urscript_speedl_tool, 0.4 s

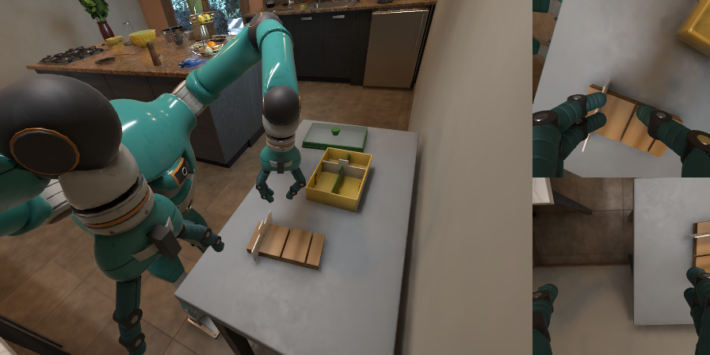R -154 304 157, 0 100 0, 43 0 90, 126, tips 0 -75 146, 12 74 147, -12 74 147. L -22 439 449, -10 99 1, 99 10 -4, 30, tips 0 24 145, 12 -23 147, -12 -23 146. Base. Camera 552, -8 64 76, 99 13 0

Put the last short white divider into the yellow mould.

speedl(in_tool([0.000, 0.000, 0.000, 0.00, 0.00, 0.00]), a=5) # right
rq_move(0) # right
set_thumb([0.000, 0.000, 0.000]) # right
set_index([0.000, 0.000, 0.000]) # right
set_middle([0.000, 0.000, 0.000]) # right
speedl(in_tool([-0.107, -0.109, 0.019, 0.01, 0.06, 0.60]), a=5) # left
rq_move(195) # left
set_thumb([0.000, 0.000, 0.000]) # left
set_index([0.000, 0.000, 0.000]) # left
set_middle([0.000, 0.000, 0.000]) # left
set_base([0.000, 0.000, 0.000])
